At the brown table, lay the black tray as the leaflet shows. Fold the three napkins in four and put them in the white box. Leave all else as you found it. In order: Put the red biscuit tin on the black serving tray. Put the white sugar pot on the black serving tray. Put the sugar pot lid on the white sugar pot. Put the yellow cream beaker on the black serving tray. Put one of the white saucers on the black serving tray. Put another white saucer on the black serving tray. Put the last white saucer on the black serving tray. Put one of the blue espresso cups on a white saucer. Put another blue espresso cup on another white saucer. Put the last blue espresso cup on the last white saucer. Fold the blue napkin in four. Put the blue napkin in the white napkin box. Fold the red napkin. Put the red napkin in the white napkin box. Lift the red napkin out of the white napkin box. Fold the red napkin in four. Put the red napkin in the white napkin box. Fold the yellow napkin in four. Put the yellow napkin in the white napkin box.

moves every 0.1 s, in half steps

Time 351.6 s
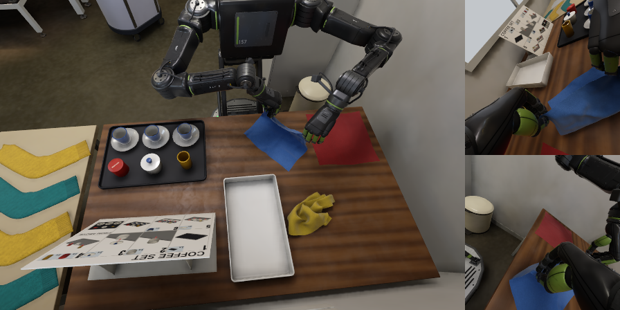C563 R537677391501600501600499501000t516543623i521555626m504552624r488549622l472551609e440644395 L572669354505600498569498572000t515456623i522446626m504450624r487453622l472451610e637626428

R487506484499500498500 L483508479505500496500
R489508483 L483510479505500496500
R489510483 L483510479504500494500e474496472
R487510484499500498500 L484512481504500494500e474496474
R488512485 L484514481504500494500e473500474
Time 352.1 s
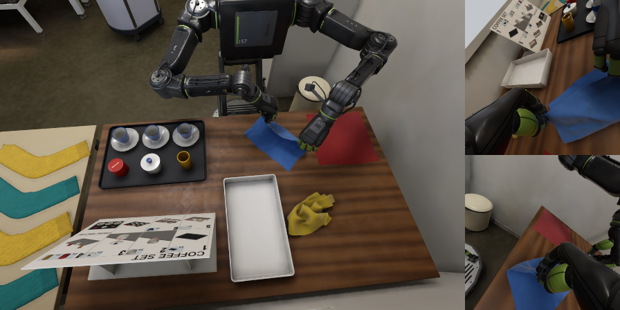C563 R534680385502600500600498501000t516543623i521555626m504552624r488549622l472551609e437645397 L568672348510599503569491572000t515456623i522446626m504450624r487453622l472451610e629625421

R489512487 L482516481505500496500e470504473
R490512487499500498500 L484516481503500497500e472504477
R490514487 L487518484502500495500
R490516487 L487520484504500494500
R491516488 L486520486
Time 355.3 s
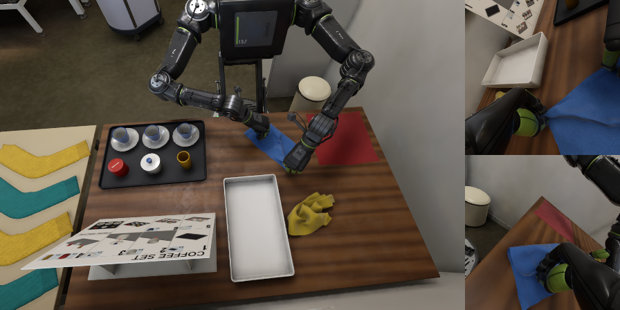C563 R528695376505600500600495501000t516543623i521555626m504552624r488549622l472551609e433653401 L559693336516598508569483571000t515456623i522446626m504450624r487453622l472451610e613634409

R497502503t501510496i500491497m500498499r500502500l500502500 L499502503496500506500t501489495i499509496m500502499r500497500l500498500
R496500501t500499500i500498499m500503500r500507500l500505500 L500500500497500503500t500501499i499501498m500496500r500492500l499491501
R496500501t499493502i500503500m500506501r500511500l502506499 L497498499t500508501i499496499m500492501l500490500
R494498502t499490501i500506499m500508501r500510500l500508500 Lt500510502i499495500m500491501r500490500l500489500
R494498502t499490501i500506500m500506501l500507500 L496496500t500511502i500493501m500492501r500491500l501494499
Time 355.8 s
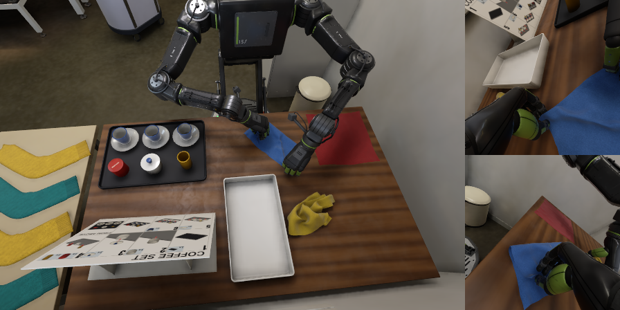C563 R528695376505600500600495501006t515537624i521558625m504558625r488559622l473557609e432653401 L559693336513599507569486571005t515462624i521442625m504442625r487445621l472441610e614635410

R494498502i500505500m500505500r500504500l499508501 L496496500t500508500i500494500m500494500r500491500l501494499
R494498502t500496500i500503500r500504500l500506500 L497496499
R496498501t500496500i500504500m500505500r500505500l500506500 L497498499t500504500i500496500m500496500r500495500l500495500
R496498501 L497498499
R494498502t500497500i500504500m500504500r500503500l500504500 L497498499t500503500i500497500m500497500r500497500l500496500
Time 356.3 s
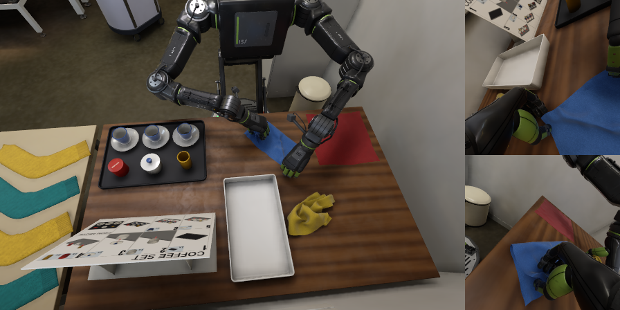C563 R526695376505600500600495501022t515529624i521565625m504566625r488566622l473568609e431653402 L558693335513599507569486571022t515472624i521435625m504435625r487434621l472433609e613635409

R494496502m500502500 L495496498t500502500i500498500
R494496502t500498500 L494494496
R492494501r500501500 L493494494t500501500
R492492501 L491494493
R492492501 L489492494
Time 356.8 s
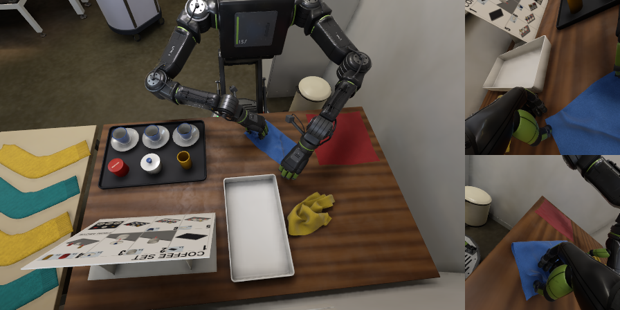C563 R524694376505600500600495501026t514527624i521567625m504567625r488568622l473570609e430653402 L556692333513599507569486571025t515473624i521433625m504433625r487432621l473430609e610635408

R492490501 L491490493
R492486501e493486498 L493488492498500501500
R493482503501500502500 L493484494497500503500
R494476502 L497478497496498506500e504488500
R496468501499500503500 L500472500497498508500
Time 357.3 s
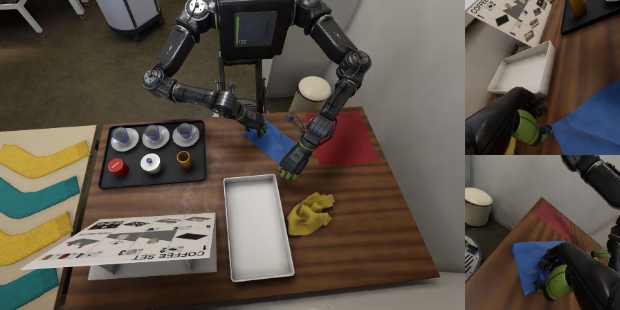C563 R522691376504600501600496501026t514526624i521567625m504567625r488568622l473570609e428650402 L554689331511599505569489572025t515474624i521433625m504433625r487432621l473430609e609633407

R496464501500500504500 L501466502497500510500
R497464503 L499464503495500510500
R494466502501502504500 L503468503495498509500
R492464501500504504500 L507468506495496509500m500499500
R487468499499506503500 L512472515497492508500
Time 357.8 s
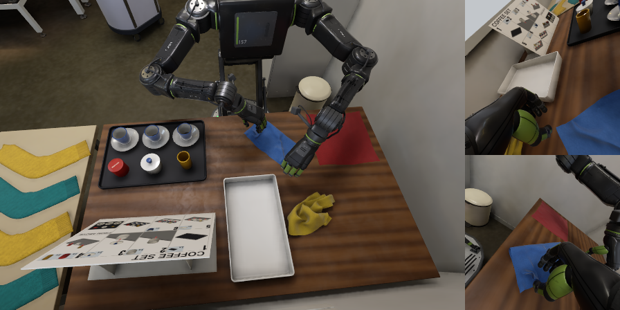C563 R520680376501600500600499499026t514526624i521567625m504567625r488568622l473570609e428645401 L555680331502600501568498574025t515474624i521433625m504433625r487432621l473430609e614631409

R480474497501512502500i500501500m500501500l500501500 L520474524498488505500t500501500i500499500r500499500l500499500
R473478498501518502500 L528478532499484503500
R468480495500522500500t501499500r500501500 L533480539500480500500i500499500
R465482494500522500500 L536482542500476500500
R463482493500524500500t500499500 L538484543500476500500t500501500i500499500m500499500r500499500l500499500
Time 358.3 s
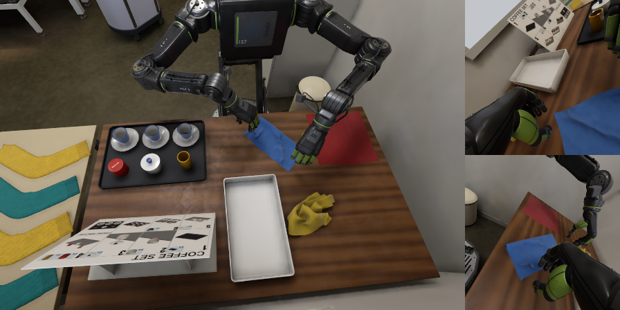C563 R512675374500600501598500481027t515526624i521568625m504568625r488569622l473571609e421641404 L564675341500600500553500585027t515474624i521432625m504432625r487432621l472430609e626628417

R463482493500524500500 L538484543500476500500e539482534
R463484493500524500500t500499500i500501500m500501500r500501500l500501500 L538484541502476499500
R463484493500524500500 L538484541502476499500
R464484495500522500500 L536484542500478500500
R468484495500520500500 L533484539500480500500
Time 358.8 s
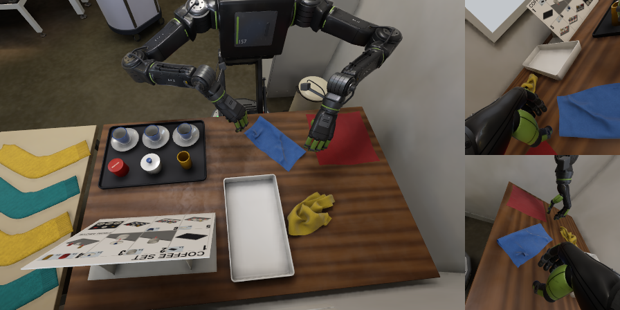C563 R502671372501600500591500459029t515525624i521569625m504569625r487570622l472571609e413638410 L574671352500600500533501594029t515475624i521431625m504431625r487431622l472429609e636625428

R473486496501518502500 L528486532502482499500
R481490497501512502500 L520490522502488499500
R488494498500508500500 L511494513500492500500
L507496506
hold
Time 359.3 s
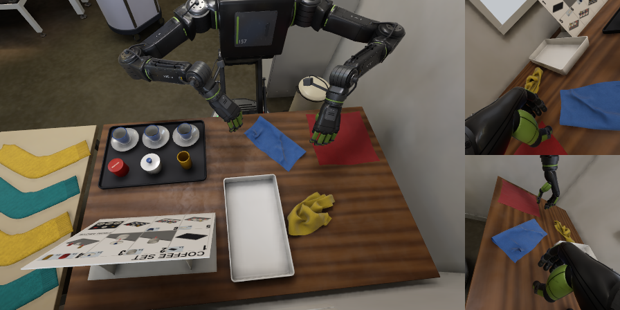C563 R498669371500600501587500451029t515525624i521569625m504569625r487570622l472571609e410637412 L578669356500600500524500597029t515475624i521431625m504431625r487431622l472429609e640624433

L499498503
L499498503
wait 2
R505500502497498499500 L494502502
R512502502 L491506504500502500500
R519506503499496496500 L483512507
R529512502497496493500 L475518508498504501500t500499500r500501500l500501500
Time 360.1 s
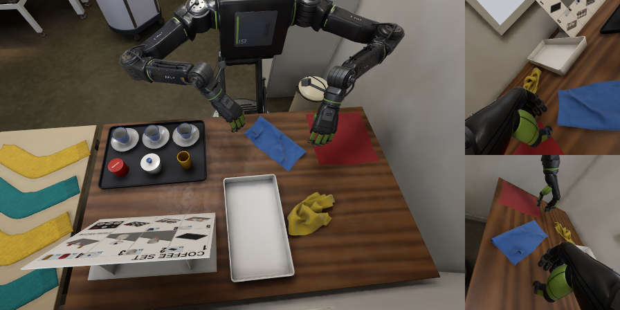C563 R501670371502600499588498453029t515525624i521569625m504569625r487570622l472571609e411638412 L576671357500600500525500597029t515475624i521431625m504431625r487431622l472429609e639624432

R537516502494494491500 L467526509t501495499i500502499m500502499
R544518502494492491500 L463532510498504501500t501500500i500499500m501500500r500502500l500502500
R546518501494492490500e520514486 L461532511497506499500t501495499i500503500m500502500
R548518502496492489500 L459532512498506501500t500500501i500502501r500502500l500502500e487510484
R546516503496492489500 L459532512498504501500t500496500i500501500m500501500l500501500
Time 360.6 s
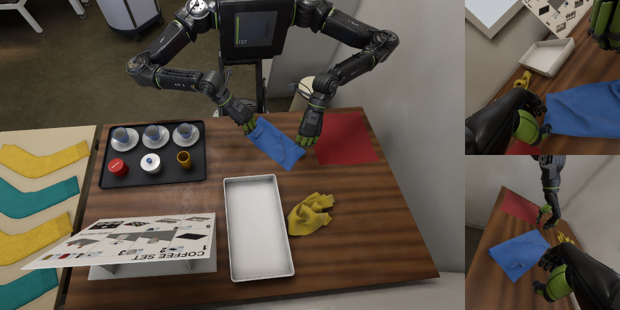C563 R513676371511599496591488459029t515525624i521569625m504569625r487570622l472571609e416643408 L566680359499600499530502595023t516471624i521434625m504433625r487433621l472431609e636628428

R546518501496492489500 L463530510496504501500t499501501i500501500m500501500l500501500
R546518501494492490500 L469530508498504501500
R544520502494492490500 L475528508498504501500
R537520501496494491500 L483526507
R529520502497496493500 L490526506
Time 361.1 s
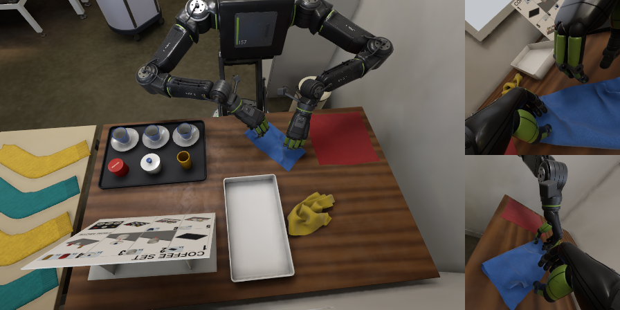C563 R526681371521598493592478467029t515525624i521569625m504569625r487570622l472571609e423649405 L558688361499600497533503594022t515472625i521434625m504434625r487434621l472432609e633633424

R520520503 L495520504
R513520501 L499518503
R506522500 L499516503
R504522500 L499512503
R504518500 L501508502
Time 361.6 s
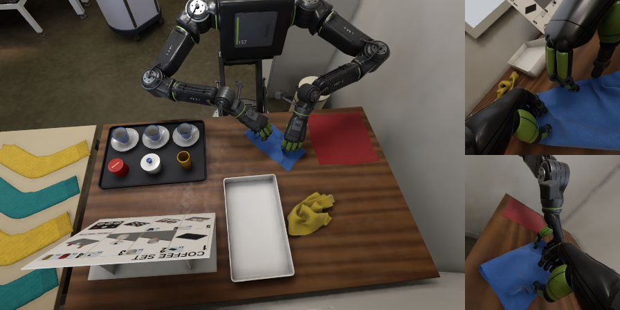C563 R529688370522597492592476468029t515525624i521569625m504569625r487570622l472571609e425653405 L557694361499600497533504594023t515472625i521434625m504434625r487434621l472432609e632636424

R504514500 L501506502
R503510501
R501506502 L498500501
hold
hold
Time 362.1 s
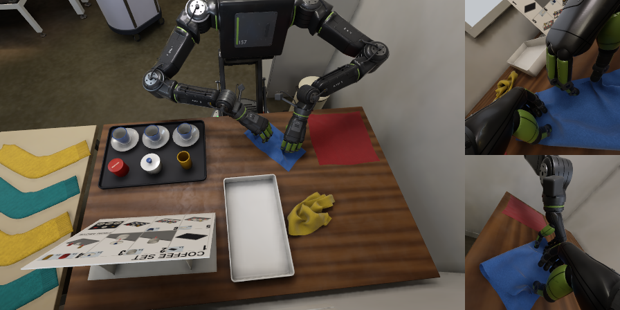C563 R530691370522597492592476468029t515525624i521569625m504569625r487570622l472571609e426655405 L557695361499600497533504594023t515472625i521434625m504434625r487434621l472432609e632637424

L501498502
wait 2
R500500500
R498502501
R499506503
R499510503 L499500503
R499512503
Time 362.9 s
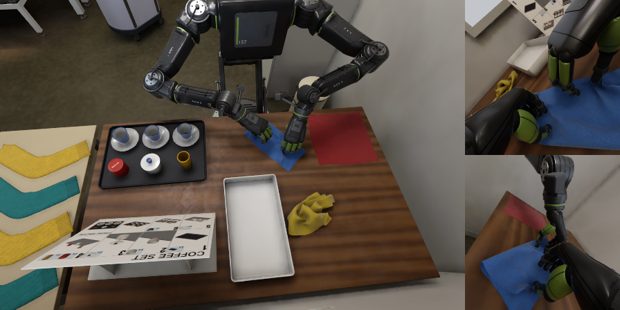C563 R530692370522597492592476468029t515525624i521569625m504569625r487570622l472571609e426656406 L557695361499600497533504594023t515472625i521434625m504434625r487434621l472432609e632637424

R498512501
R498512501
R499510503
R499504503
R496500501
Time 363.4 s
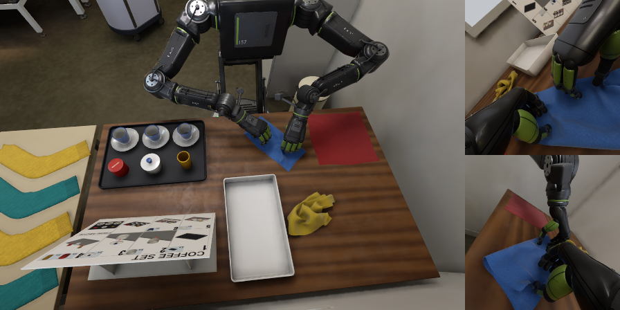C563 R530695370522597492592476468029t515525624i521569625m504569625r487570622l472571609e426657406 L557695361499600497533503594022t515472625i521434625m504434625r487434621l472432609e632637424

R491498504 Lt501500499
R488498507
R486498508
R485498506
R485498506 L500498500t500497500i500502500m500501500r500506500l500506500
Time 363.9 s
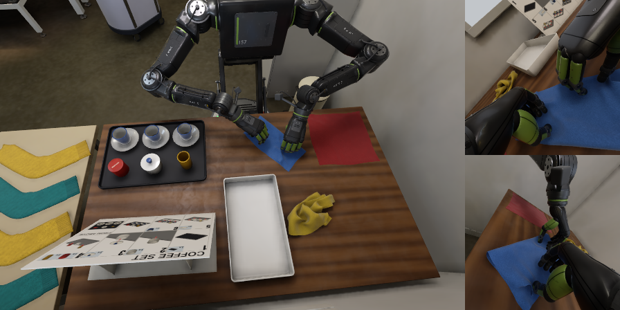C563 R527695371522597492592476468029t515525624i521569625m504569625r487570622l472571609e423657408 L557695361499600497533503594022t515472624i521434625m504434625r487434621l472432609e632637424

R485498506 Lt500491498i500505498m500502499
R486498508 Lt501485496i500508498m500504499
R486498508 Lt501490497r500502500
R487500505 Lt500498500i500502500l500501500
R487500505 Lt499513504i500493502m500497501r500494500l500494500
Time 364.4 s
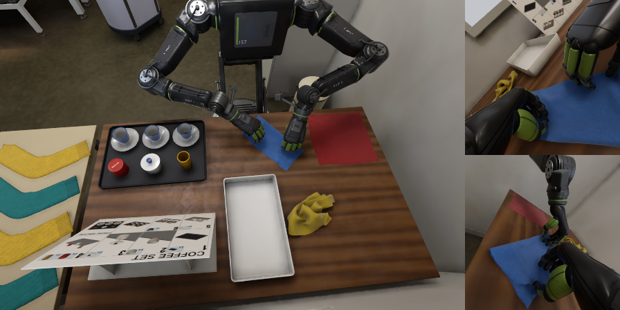C563 R523695373522597492592476468029t515525624i521569625m504569625r487570622l472571609e420656410 L557695361499600497533504594004t516459621i521442623m504438624r487440622l472438609e632637424

R491498504 Lr500494500
R495498504
R497498503t500499501
hold
Rt500498501
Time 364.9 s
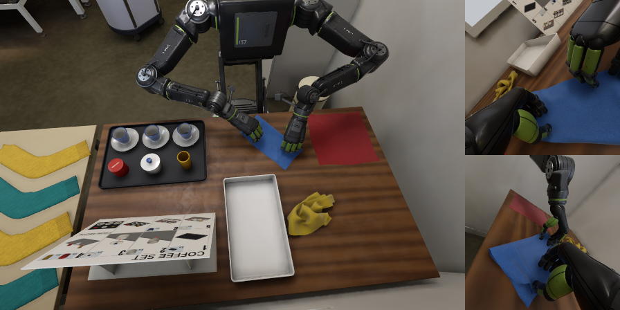C563 R521695373522597492592476468029t515525625i521569625m504569625r487570622l472571609e418656411 L557695361499600497533504594022t515472624i521435625m504435625r487434622l472432609e632637424

Rt500498500 Lt500502500
hold
Rt500498500
Rt500498500 L499500503t499501500
hold
Rt500498500
Rt500498500 L501500502
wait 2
R501498502501500504500
R501496502503500507500
R503494503506500515500 L501502502
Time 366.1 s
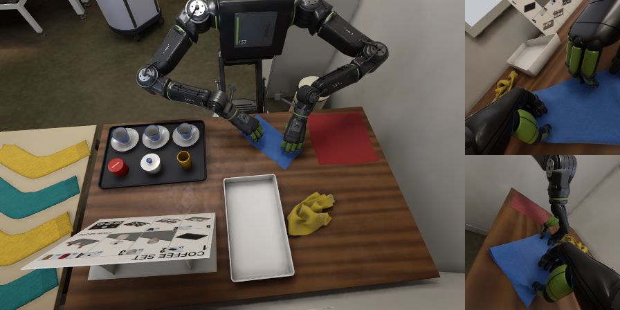C563 R521695373518598494593481467031t515523624i521569625m504569625r487570622l472571609e419655410 L557695361499600497533503594022t515472624i521435625m504435625r487434622l472432609e632637424

R506492504508500525500t500500501e530474467 Lt500501501
R507490502509498529500t500501500 L501504502
R505492502509498529500
R504494505508500527500
R504494505507500523500
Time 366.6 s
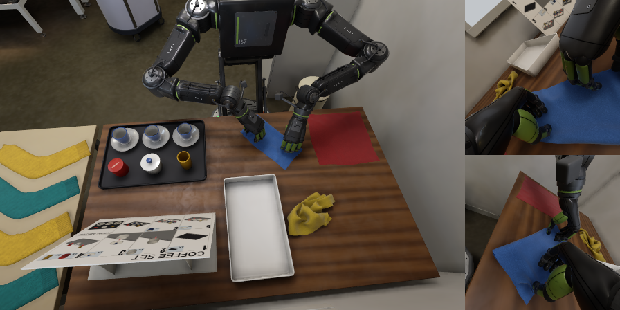C563 R522694374493600502594508467030t515524624i521569625m504569625r487570622l472571609e429649401 L557695361499600497533503594021t515472625i521435625m504435625r487434622l472432609e632637424

R501498504506500515500 L501506502
R499504503504500509500 Lt500502500
R497506503 Lt500502500
R495506504
R493506505
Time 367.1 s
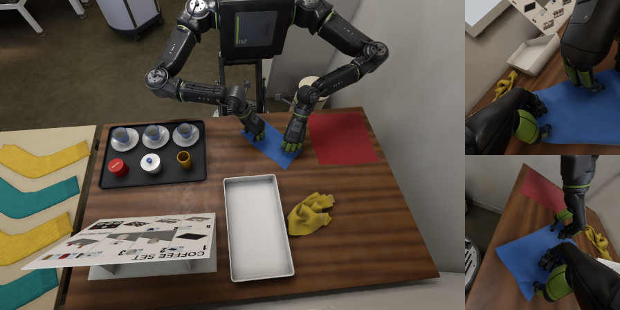C563 R521695375487599505594514468030t515524624i521569625m504569625r487570622l472571609e432647399 L557695361499600497533503594022t515472624i521435625m504435625r487434622l472432609e632637424

R491504504
R487502505
R483500507
R481498507
R481498507
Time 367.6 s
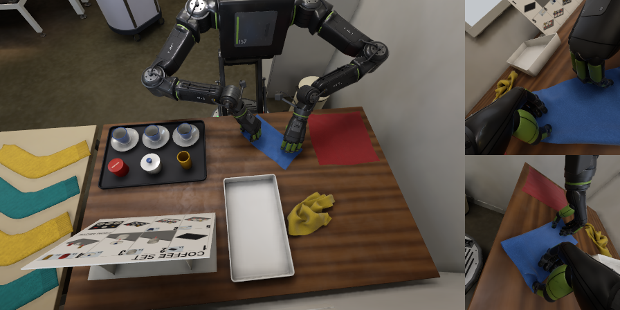C563 R517696376487599504594514468030t515524624i521569625m504569625r487570622l472571609e429648401 L557695361499600497533503594022t515472624i521435625m504435625r487434622l472432609e632637424

R481498507
R481498507
R481498505
R481498507
R481498507
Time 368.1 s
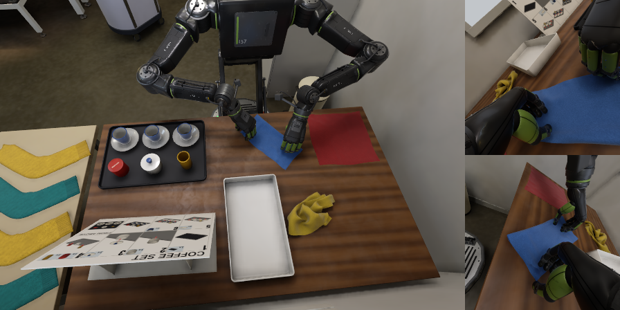C563 R512696378487599505594514468030t515524624i521569625m504569625r487570622l472571609e424647404 L557695361499600497533503594022t515472624i521435625m504435625r487434622l472432609e632637424

R481498507
R481500507
R481500507
R483496507
R483492505499500498500 Lt500501500
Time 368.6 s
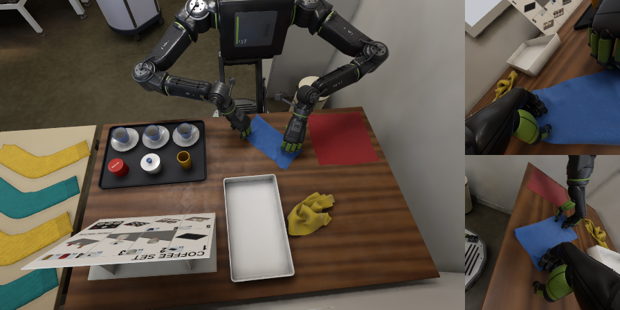C563 R507696380487599504594514468030t515524624i521569625m504569625r487570622l472571609e419647407 L557695361499600497533503594022t515472624i521435625m504435625r487434622l472432609e632637424

R484486504499500496500
R486480503499500496500
R490476502498500494500
R492474501497500493500
R494480502
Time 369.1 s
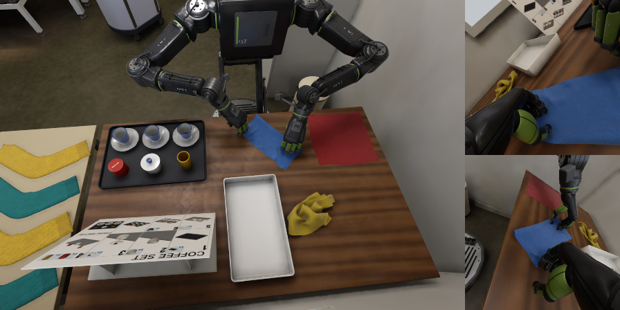C563 R504690380492600502594508467030t515524624i521569625m504569625r487570622l472571609e414645411 L557695361499600497533503594022t515472624i521435625m504435625r487434622l472432609e632637424

R496486501499500496500 Lt500501501
hold
hold
hold
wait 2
R499494498 L501502502
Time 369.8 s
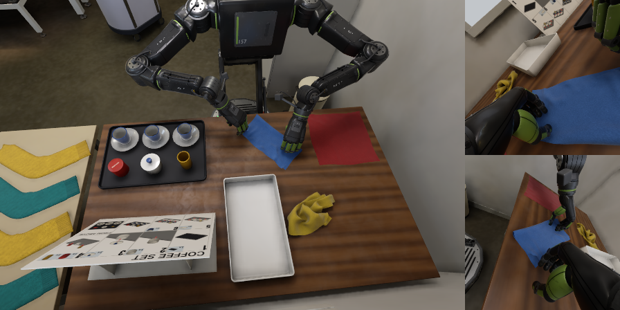C563 R503689380493600502594507467030t515524624i521569625m504569625r487570622l472571609e413644411 L557695361499600497533503594022t515472625i521435625m504435625r487434622l472432609e632637424

R500490494499500498500 L501498504
R500484489499498496500 L503488503
R499478486498496494500 L503478503
R499472481497496493500 L503468503
R498468479496496491500 L506464504500498500500t500500499i500499500m500499500
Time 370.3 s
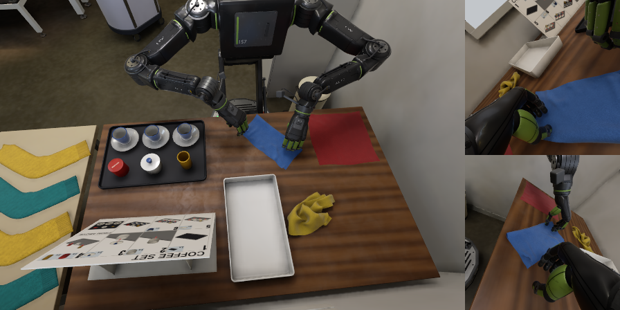C563 R503684375498600500595502470030t515524624i521569625m504569625r487570622l472571609e413643411 L558691361499600497532504595023t515473625i521435625m504435625r487434622l472432609e633635425

R498470479497496493500 L508466510500492500500
R498476484500496494500 L510470515500486500500i500499500m500499500r500499500l500499500e506480504
R500484489500498494500 L513472523500480500500i500499500
R500488494 L516474530500474500500t500501500i500498500m500498500r500498500l500498500
R499494498 L518476534499472498500m500499500
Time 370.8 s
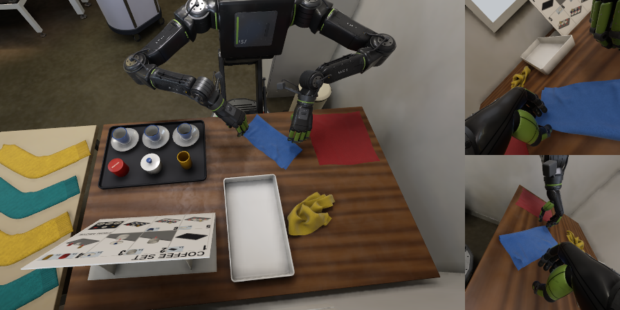C563 R503679371503600499596497472030t515524624i521569625m504569625r487570622l472571609e413642411 L562683367499600496515504599025t515473624i521433625m504433625r487432622l472430609e635631427

L520478535499470498500t500502500i500498500m500498500r500498500
L520480535500470500500i500499500
L520478535500470500500t500502500i500499500l501499500
L517480532502472499500r500499500
L513484527502478499500l500499500
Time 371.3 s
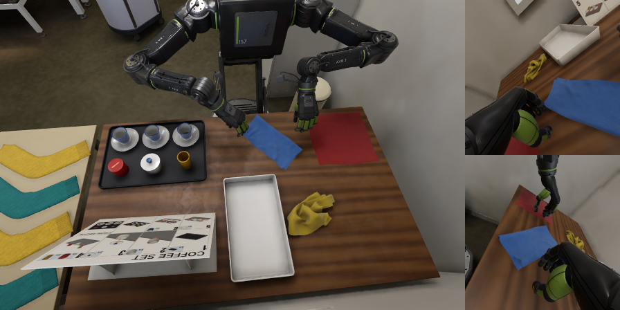C563 R503679371503600499596497472030t515524624i521569625m504569625r487570622l472571609e413642411 L567678376500600497487503599029t515475624i521431625m504431625r487431622l473429609e637629428

L507488519500486500500
L504492511499490498500
L503494507
hold
hold
hold
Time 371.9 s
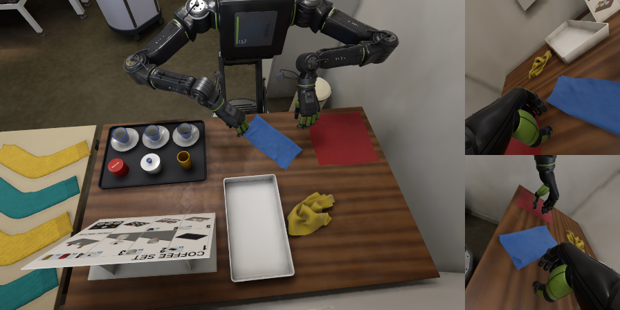C563 R503679371503600499596497472030t515524624i521569625m504569625r487570622l472571609e413642411 L568677378501600496481504598029t515475624i521431625m504431625r487430622l472429609e636629428

L496502500500498500500m500499500l500499500
L489504500501494502500t500501500i500499500r500499500
L480508499501490502500m500499500
L473512498498484501500t500502500i500498500m500498500r500499500l500499500
L467518498498480501500i500499500m500499500r500499500e458508459
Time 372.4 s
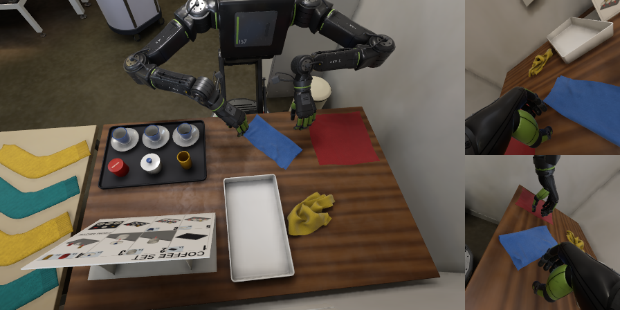C563 R503679371503600499596497472030t515524624i521569625m504569625r487570622l472571609e413642411 L564679377500600496473504596031t515476624i521430625m504430625r487429622l472428609e632631423

L461520498499478503500i500499500m500498500r500499500l500498500
L458520497499476503500i500499500r500499500
L461522498498476501500t500501500r500499500
L465520499498480501500i500499500
L470520499501484502500
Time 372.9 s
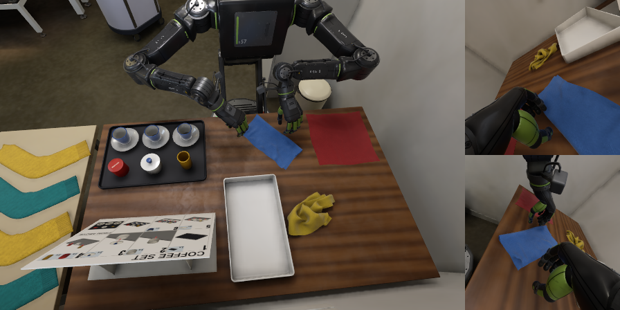C563 R503679371503600499596497472030t515524624i521569625m504569625r487570622l472571609e413642411 L553685376499600495453504588034t515478624i521428626m504428625r487428622l472426609e618636412

L478522500500488500500
L487524501498492501500
L494520500498496501500
L498516501
L501510502
